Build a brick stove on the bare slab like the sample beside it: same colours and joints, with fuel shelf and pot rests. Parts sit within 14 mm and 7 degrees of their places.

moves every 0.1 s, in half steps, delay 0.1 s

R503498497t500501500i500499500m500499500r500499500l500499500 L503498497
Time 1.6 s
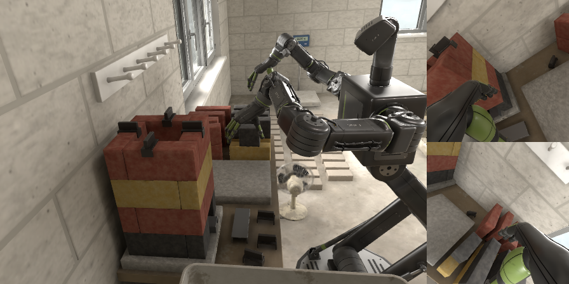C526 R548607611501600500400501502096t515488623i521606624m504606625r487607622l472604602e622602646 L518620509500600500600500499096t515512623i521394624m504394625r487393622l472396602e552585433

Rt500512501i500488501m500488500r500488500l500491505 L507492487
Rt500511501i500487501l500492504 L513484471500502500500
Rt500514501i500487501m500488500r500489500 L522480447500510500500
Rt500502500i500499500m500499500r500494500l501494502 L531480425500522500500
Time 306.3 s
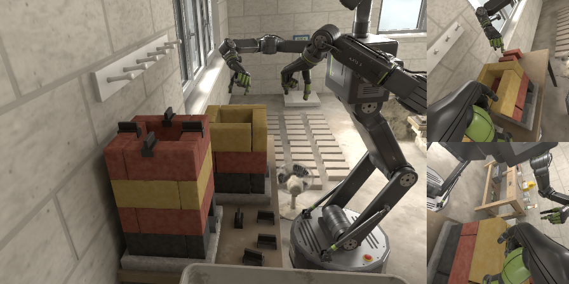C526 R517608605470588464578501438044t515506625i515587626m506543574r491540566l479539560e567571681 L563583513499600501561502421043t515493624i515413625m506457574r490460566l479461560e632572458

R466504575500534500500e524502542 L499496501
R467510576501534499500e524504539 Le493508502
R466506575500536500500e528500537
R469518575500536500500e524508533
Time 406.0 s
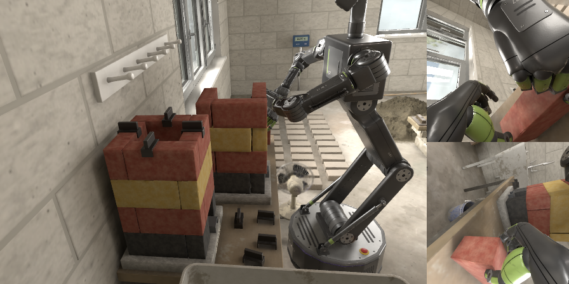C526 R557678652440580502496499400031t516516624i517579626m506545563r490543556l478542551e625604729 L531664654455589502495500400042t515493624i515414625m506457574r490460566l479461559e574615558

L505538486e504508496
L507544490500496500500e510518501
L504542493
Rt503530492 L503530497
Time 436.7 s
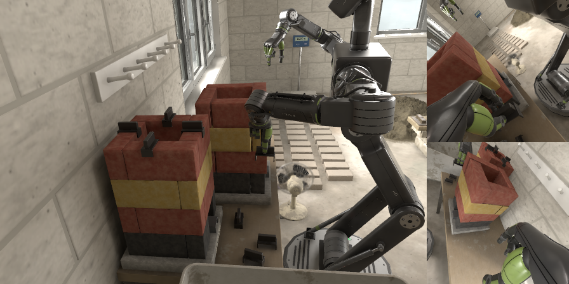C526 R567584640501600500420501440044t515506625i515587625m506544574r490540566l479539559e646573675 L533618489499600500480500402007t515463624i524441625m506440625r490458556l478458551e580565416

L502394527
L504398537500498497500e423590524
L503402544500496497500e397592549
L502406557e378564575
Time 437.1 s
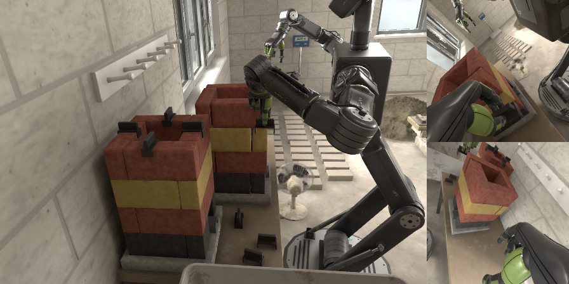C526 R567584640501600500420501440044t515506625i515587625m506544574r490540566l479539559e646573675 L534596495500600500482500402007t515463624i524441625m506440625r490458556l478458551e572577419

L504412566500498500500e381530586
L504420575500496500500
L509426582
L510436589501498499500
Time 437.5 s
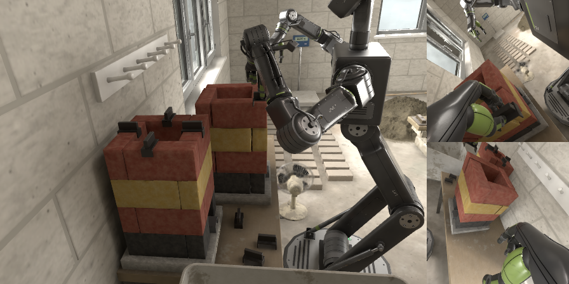C526 R566585640501600500420501440044t515506625i515587625m506544574r490540566l479539559e646573675 L534578510500600500484500401007t515463624i524441625m506440625r490458556l478458551e547584437

L509452596500498500500
L508474600500498500500
L507492602501498499500t502487496i498508497r500499500
L506508599
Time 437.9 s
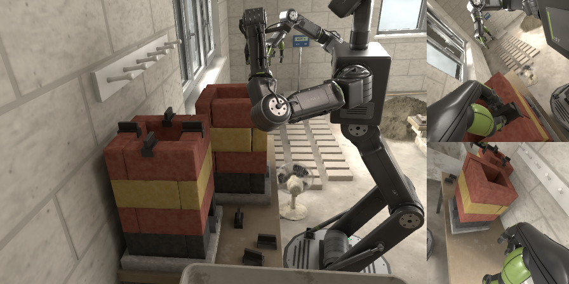C526 R567584640501600500420501440044t515506625i515587625m506544574r490540566l479539559e646573675 L535570532500600499486499401007t515463624i524441625m506440625r490458556l478458551e532577457

L506520590501498501500
L505526565
L504526537
L502516513
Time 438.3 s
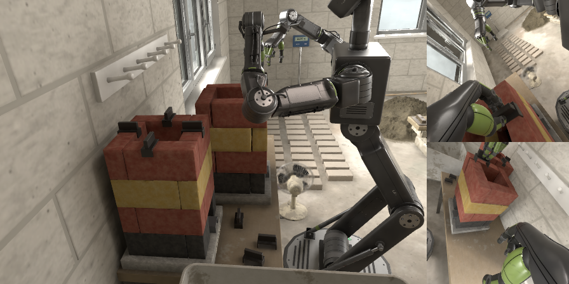C526 R567585641501600500420501440044t515506625i515587625m506544574r490540566l479539559e646573675 L536574550500600499487499401007t515463624i523441625m506441625r490457556l478458551e526577471

hold
hold
hold
hold
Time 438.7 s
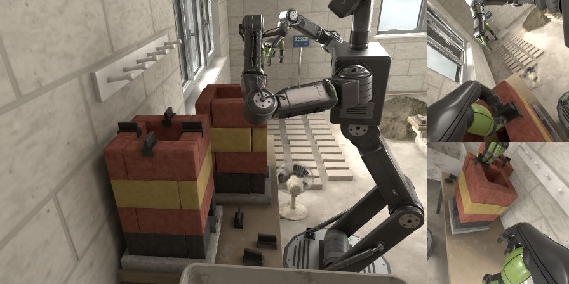C526 R567584640501600500420501440044t515506625i515587625m506544574r490540566l479539559e646573675 L536576550500600499487499401007t515463624i523441625m506441625r490457556l478458551e526578472

hold
hold
L503498494
hold
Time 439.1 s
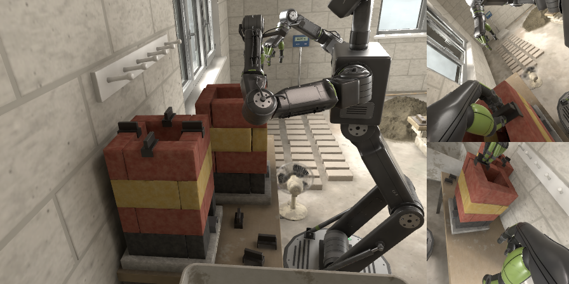C526 R567584640501600500420501440044t515506625i515587625m506544574r490540566l479539559e646573675 L536576551500600500487500401007t515463624i523441625m506441625r490457556l478458551e526578472

hold
hold
L503498497
L501504496
L503508494
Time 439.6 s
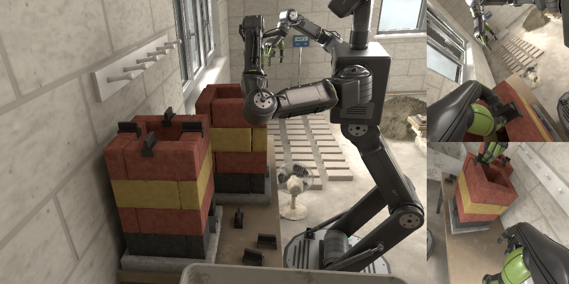C526 R567584640501600500420501440044t515506625i515587625m506544574r490540566l479539559e646573675 L536576550500600500487500401007t515463624i523441625m506441625r490457556l478458551e526578472

L503508494
L503506494500502500500
L501506493
L501508496
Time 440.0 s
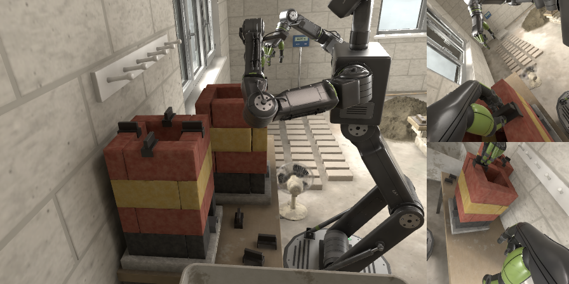C526 R567584640501600500420501440044t515506625i515587625m506544574r490540566l479539559e646573675 L536579550500600500486500401007t515463624i523441625m506441625r490457556l478458551e527580471

L501508496
L503508497
L503508497
L503508497
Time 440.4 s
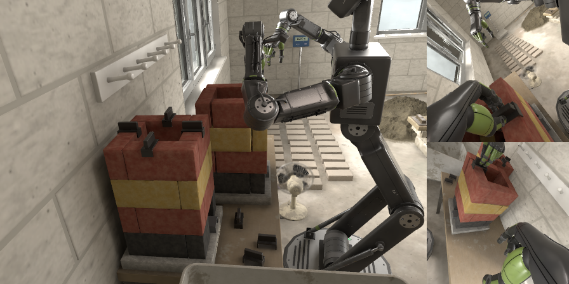C526 R567584640501600500420501440044t515506625i515587625m506544574r490540566l479539559e646573675 L536581549500600499486499401007t515463624i523441625m506441625r490457556l478458551e527582470

L501508496
L500508497
L501508499
L503508497
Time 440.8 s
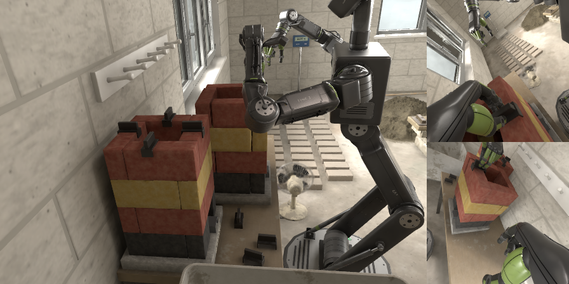C526 R567584640501600500420501440044t515506625i515587625m506544574r490540566l479539559e646573675 L536584549500600499486499401007t515463624i523441625m506441625r490457556l478458551e527583469

L503508497
L501508496
L501508496
L503496497t501487496i499507498m500506498
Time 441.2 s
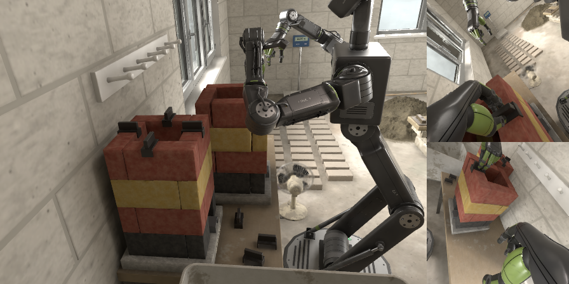C526 R567584640501600500420501440044t515506625i515587625m506544574r490540566l479539559e646573675 L536586549500600500486500401007t515463624i523441625m506441625r490457556l478458551e528585469

L503496497500500500500
L500498497
hold
hold
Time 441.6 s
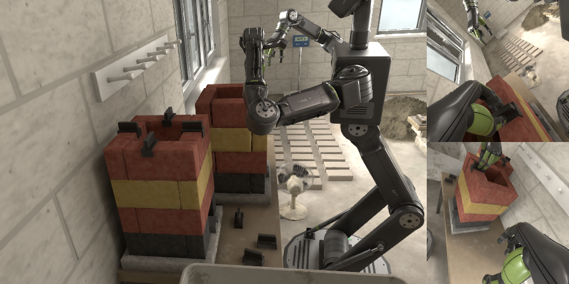C526 R567585640501600500420501440044t515506625i515587625m506544574r490540566l479539559e646573675 L536586550500600500486500401007t515463625i523441625m507441625r490457556l478458551e528585469

hold
Lt500489496i499505498m499505498
Lt500496499i500502499m500502499
Lt500501500i500499500m500499500
Lt500503500i500497500m500497500
Lt500505500i500495500m500495500
L503500497t500512499i500489500m500489500r500500503l500501501
Lt500510499i500493500m500492500r500502506l501502506
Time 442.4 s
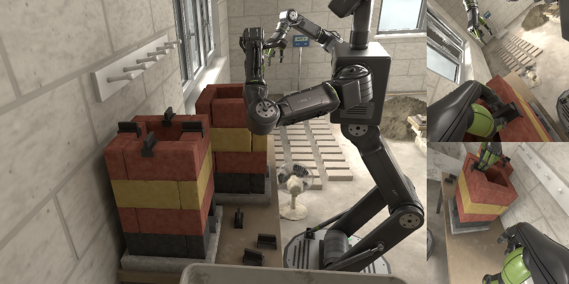C526 R567584640501600500420501440044t515506625i515587625m506544574r490540566l479539559e646573675 L536585549500600500486500401013t515467625i523438625m506438625r490457556l478458551e528585469

Lt500506500m500496500r500501504l500502504
Lr500502505l500501503
Lr500502503l501501503
L501496496r500502503l501501503
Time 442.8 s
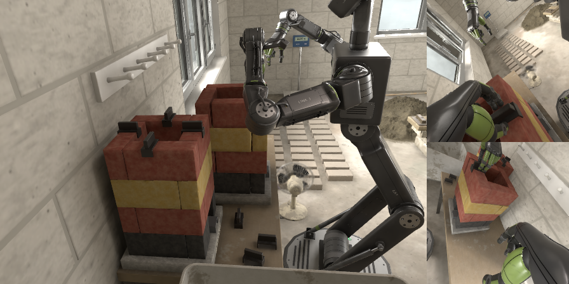C526 R567584640501600500420501440044t515506625i515587625m506544574r490540566l479539559e646573675 L536586550500600500486500401030t515476624i523431625m506431625r490458561l478460555e528585468

L501478496r500500502
L501458496r500500502l500500502
L498452479
L494456456
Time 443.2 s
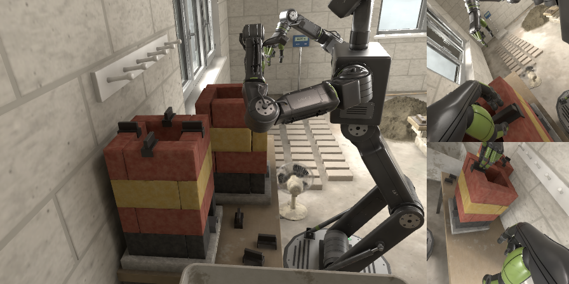C526 R567584640501600500420501440044t515506625i515587625m506544574r490540566l479539559e646573675 L536581549500600500486500401030t515476625i523431625m506431625r490460565l479461558e527582470

L489476427500502500500
L485500404
L483516394501504499500
L482526393500506500500
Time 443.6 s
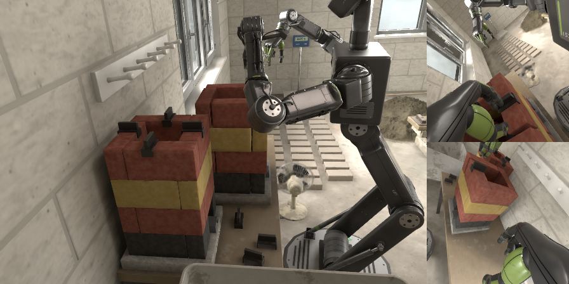C526 R567585640501600500420501440044t515506625i515587625m506544574r490540566l479539559e646573675 L534576535500600500485500401030t515476625i523431625m506431625r490460566l479461559e531581459

L484532397500508500500
L484536400500508500500
L485542401499506501500
L485548404499506501500
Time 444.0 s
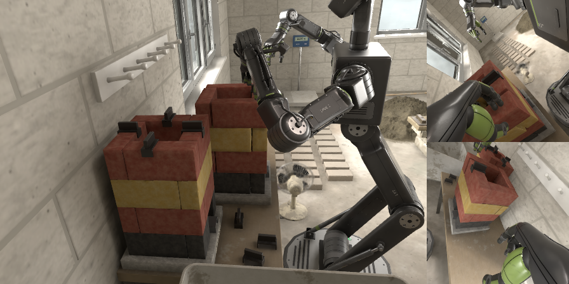C526 R567584640501600500420501440044t515506625i515587625m506544574r490540566l479539559e646573675 L530583513500600501480501402030t515476625i523431625m506431625r490460566l479461559e543587441

L484552406499508501500
L485556407499508501500e584478436
L487562411499508499500e586460440
L487564414497506500500
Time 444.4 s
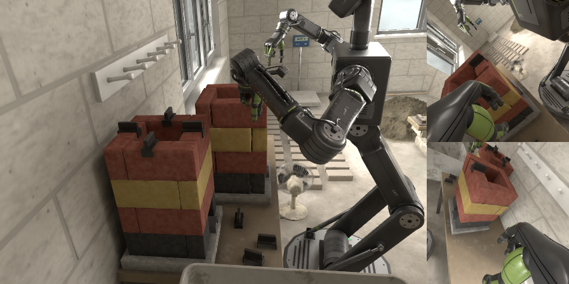C526 R567584640501600500420501440044t515506625i515587625m506544574r490540566l479539559e646573675 L526595492500600501475501403030t515476625i523431625m506431625r490460566l479461559e561586425

L489568418499506501500
L489570421499508501500
L489574424499508501500
L487576425499508501500
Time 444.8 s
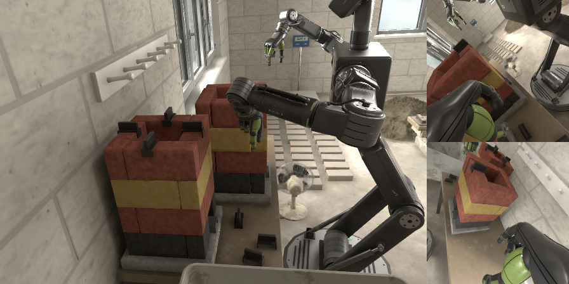C526 R567584640501600500420501440044t515506625i515587625m506544574r490540566l479539559e646573675 L523610474501600500470501405030t515476625i523431625m506431625r490460566l479461559e576571417

L487578425499508501500
L490578428499508501500
L490580431499508501500
L492584435499508501500
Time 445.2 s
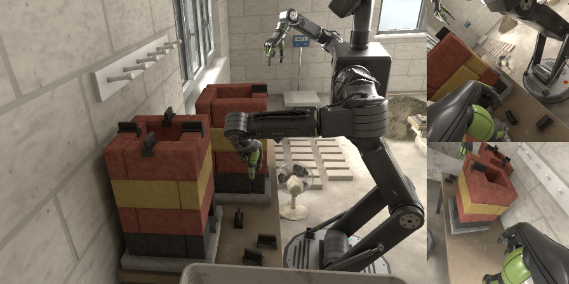C526 R567584640501600500420501440044t515506625i515587625m506544574r490540566l479539559e646573675 L520627458500600500464501407030t515476625i523431625m506431625r490460566l479461559e578568417

L494588442500508500500
L494590448499508499500
L494596456497506500500
L497598465499506501500
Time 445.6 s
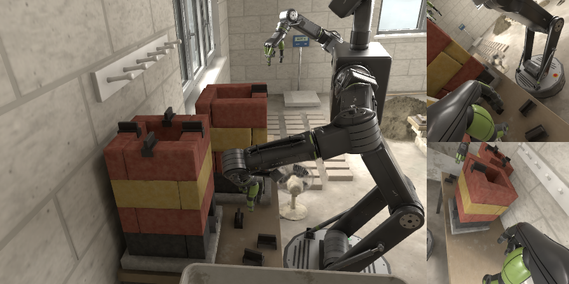C526 R567584640501600500420501440044t515506625i515587625m506544574r490540566l479539559e646573675 L518644446501600501460501408030t515476625i523431625m506431625r490460566l479461559e574578418

L499598475
L501594484
L501574493
L501552499
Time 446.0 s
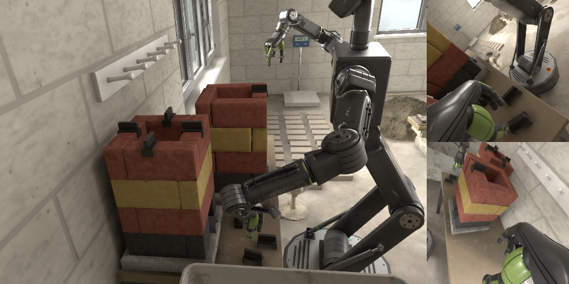C526 R567584640501600500420501440044t515506625i515587625m506544574r490540566l479539559e646573675 L517669439501600501457501410030t515476625i523431625m506431625r490460566l479461559e570593422

L501524501
L501506501
hold
hold
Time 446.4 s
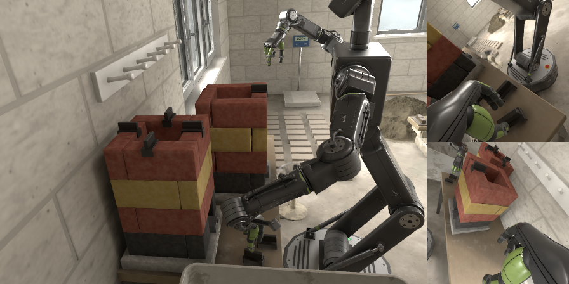C526 R567584640501600500420501440044t515506625i515587625m506544574r490540566l479539559e646573675 L517676438500600501457501410030t515476625i523431625m506431625r490460566l479461559e569598424

hold
hold
L501496501
hold
hold
L501498501
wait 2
L500510503
L499524504497498500500
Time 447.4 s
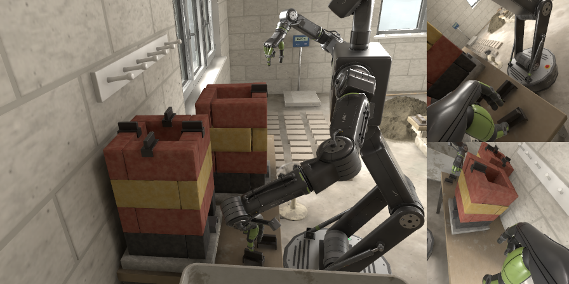C526 R567584640501600500420501440044t515506625i515587625m506544574r490540566l479539559e646573675 L517676439500600501457500410030t515476625i523431625m506431625r490460566l479461559e569598424

L497536506
L497542506500498500500
L500538503
L503528500
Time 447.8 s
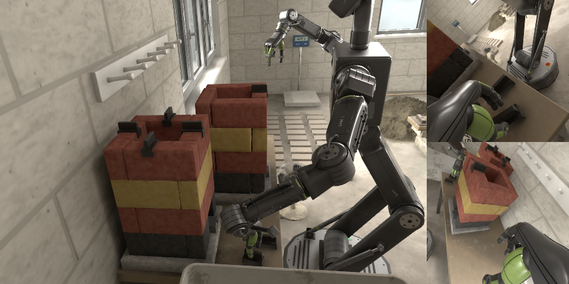C526 R567584640501600500420501440044t515506625i515587625m506544574r490540566l479539559e646573675 L516685440500600500458500409030t515476625i523431625m506431625r490460566l479461559e567603427

L503512500
hold
hold
L501498501t500494500i500504500m500505500
hold
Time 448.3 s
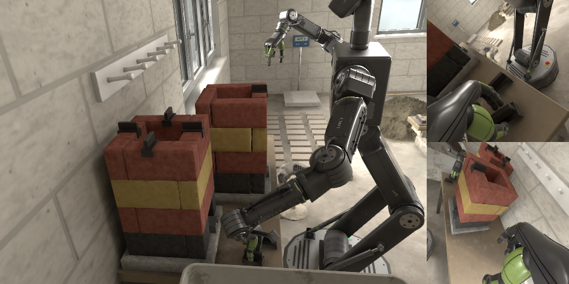C526 R567584640501600500420501440044t515506625i515587625m506544574r490540566l479539559e646573675 L516688440500600500458500409030t515476625i523431625m506431625r490460566l479461559e566606429

Lt500494500i500504500m500505500
Lt500495500i500504500m500505500
Lt500495500i500504500m500505500
Lt500495500i500504500m500505500
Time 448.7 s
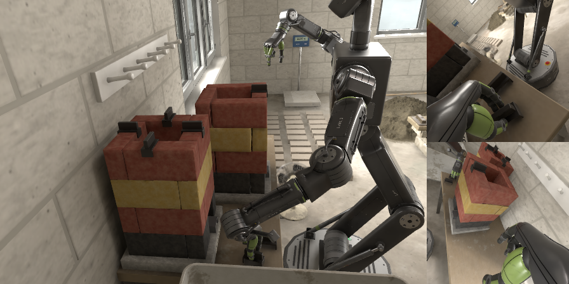C526 R567584640501600500420501440044t515506625i515587625m506544574r490540566l479539559e646573675 L516688440500600500458500409017t515469625i523436625m506437625r490460566l479461559e566606429

Lt500495500i500505500m500505500
Lt500499500i500505500m500505500
Li500505500m500500499
Lt500495499i500501500m500502499
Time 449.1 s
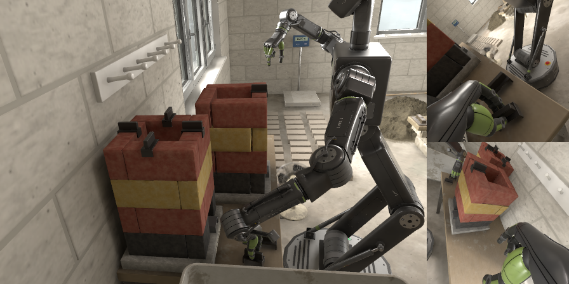C526 R567584640501600500420501440044t515506625i515587625m506544574r490540566l479539559e646573675 L516688440500600500458500409009t515466625i523441626m507441626r490460566l479461559e566606429

Lt501488497i500502499m500504498r500500499l500499499
Lt501483495i499504498m499507498r500500497l501500497
L503496500t502483494i499506497m499508497
L503480500i499507497m499509496r500500497l501500497
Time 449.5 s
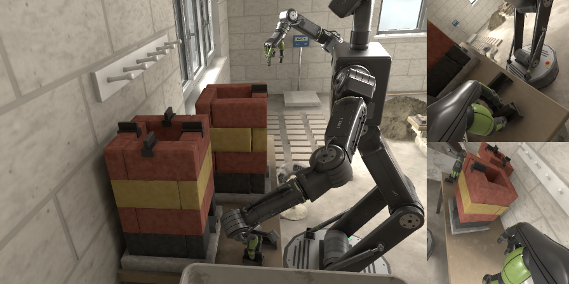C526 R567584640501600500420501440044t515506625i515587625m506544574r490540566l479539559e646573675 L516688440500600500458500409008t515464625i524441626m507442626r490460565l479461558e566606429

L500462500r500500497l500500498e504470484
L500452500l500500498
L501450501t501484495r500500497l500500498
L501466501
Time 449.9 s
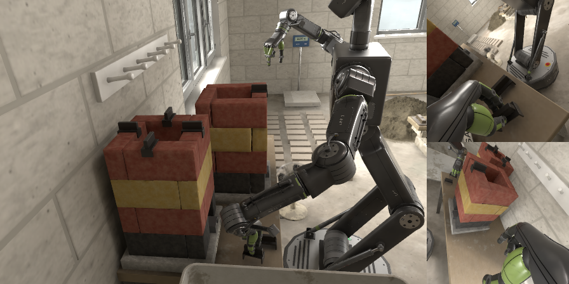C526 R566584640501600500420501440044t515506625i515587625m506544574r490540566l479539559e646573675 L516682440500600500458500409007t516464625i524441625m506442626r490460561l479461555e567601426

Li498508498r500499497l500499498
L501496501
hold
L503492500r499499499l500499499
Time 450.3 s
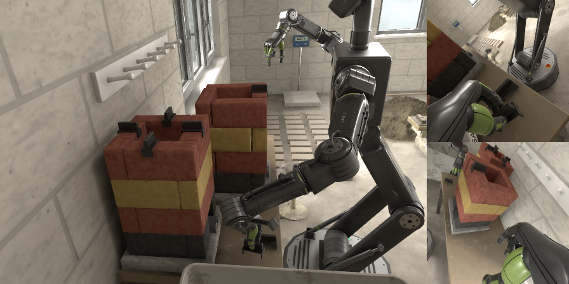C526 R567584640501600500420501440044t515506625i515587625m506544574r490540566l479539559e646573675 L516678440500600500458500409007t515464625i523441626m506442626r491460558l479460553e568599425

L503474500
L501450501
L500424500m500508497r500499499l500499499
L500402500500498500500
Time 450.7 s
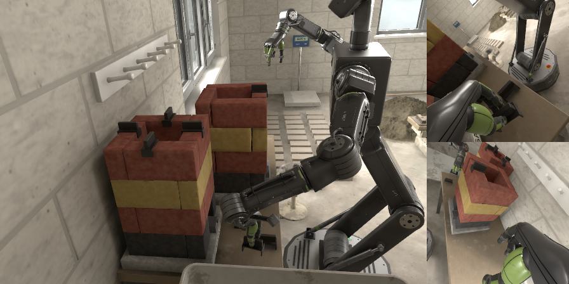C526 R566584640501600500420501440044t515506625i515587625m506544574r490540566l479539559e646573675 L516673440500600500458500409007t515464625i523441626m506442626r490459557l478459552e569595423

L501390501
L501388501500496500500
L501388501500496500500
L501388501501496501500
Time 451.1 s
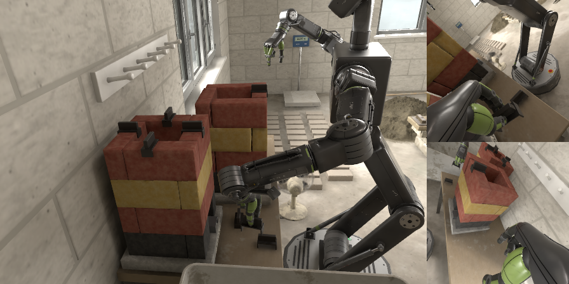C526 R567584640501600500420501440044t515506625i515587625m506544574r490540566l479539559e646573675 L516651440500600499460499408007t515464625i523441626m507442626r490458556l478458551e573582419

L500388506501494501500
L499388510501494499500
L496388519501494499500
L495394526
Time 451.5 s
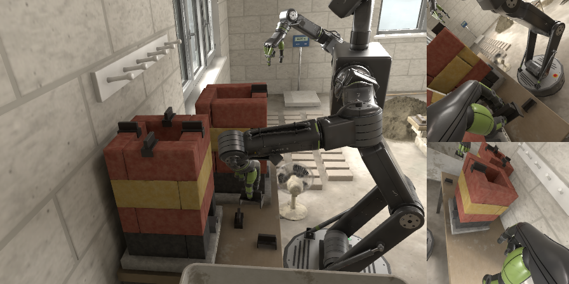C526 R567584640501600500420501440044t515506625i515587625m506544574r490540566l479539559e646573675 L516627441500600500463500407007t515464625i523441626m507442626r490458556l478458551e576572417

L493396537500496500500
L489404547500494500500
L488420549e451546523
L489436547501496499500e458520521
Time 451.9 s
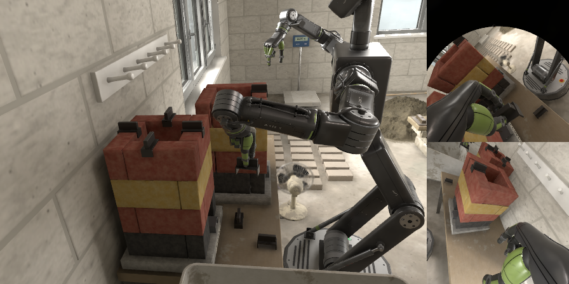C526 R567584640501600500420501440044t515506625i515587625m506544574r490540566l479539559e646573675 L514605448500600499467499406007t515464625i523441626m507442626r490458556l478458551e571578419

L490442548501496499500e465494517
L487438561500496500500e458484521
L483432577501496501500e447484530
L481434588501496501500e442490539
